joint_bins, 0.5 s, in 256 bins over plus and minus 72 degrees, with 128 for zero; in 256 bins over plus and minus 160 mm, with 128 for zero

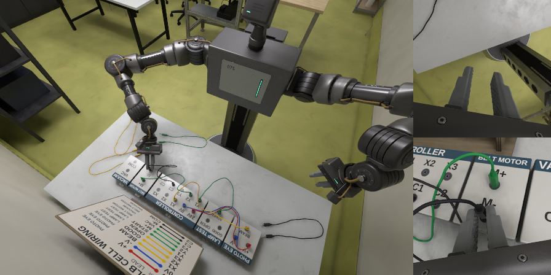R joints 79 55 -107 115 -23 -35 104, 577 -258 84, 65 29 -71, 40 -92 -1, 13. L joints 146 52 -137 110 -80 46 105, 407 396 334, -19 -21 -96, -50 -82 28, 26. Torso joints 740. Base. Camera 787 137 946, -49 -22 -84, -45 89 3

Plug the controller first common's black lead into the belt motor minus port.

125 127 128 125 132 128 125 0 128 128 128 128 128 128 128 59 128 128 128 128
